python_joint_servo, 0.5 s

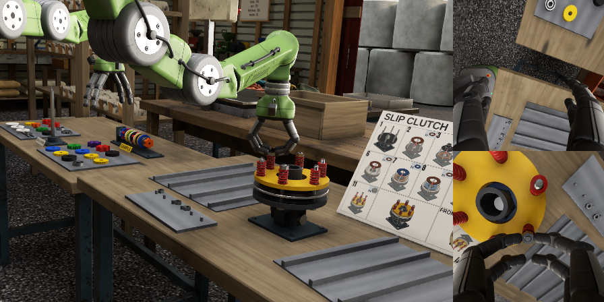R joints 7 22 30 56 128 137 9, 597 -259 976, -1 0 -100, -38 92 0, 14, tips 19 -15 131, 18 15 131, -18 12 130, -18 -12 130. L joints 15 38 39 23 136 125 -60, 645 348 1035, 0 0 -100, 100 -3 0, 126, tips 19 74 147, 18 -74 147, -18 -74 146, -18 74 147. Torso joints 819. Base. Camera -482 -799 1250, 83 52 -22, 54 -84 6
right.servo_j([0.119, 0.380, 0.517, 0.979, 2.234, 2.399, 0.149])
right.gripper.move(0.014)
right.move_thumb(0.019, -0.015, 0.131)
right.move_index(0.018, 0.015, 0.131)
right.move_middle(-0.018, 0.012, 0.130)
right.move_ring(-0.018, -0.012, 0.130)
left.servo_j([0.262, 0.657, 0.686, 0.408, 2.380, 2.178, -1.054])
left.gripper.move(0.126)
left.move_thumb(0.019, 0.074, 0.147)
left.move_index(0.018, -0.074, 0.147)
left.move_middle(-0.018, -0.074, 0.146)
left.move_ring(-0.018, 0.074, 0.147)
torso.move(0.819)
base.move(0.000, 0.000, 0.000)

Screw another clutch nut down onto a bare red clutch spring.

right.servo_j([0.152, 0.432, 0.373, 1.105, 2.181, 2.463, 1.173])
right.gripper.move(0.011)
right.move_thumb(0.019, -0.014, 0.130)
right.move_index(0.018, 0.013, 0.130)
right.move_middle(-0.018, 0.013, 0.130)
left.servo_j([0.262, 0.656, 0.687, 0.408, 2.380, 2.179, -1.055])
left.move_thumb(0.018, 0.073, 0.148)
left.move_index(0.018, -0.073, 0.147)
left.move_middle(-0.018, -0.075, 0.146)
left.move_ring(-0.018, 0.075, 0.146)
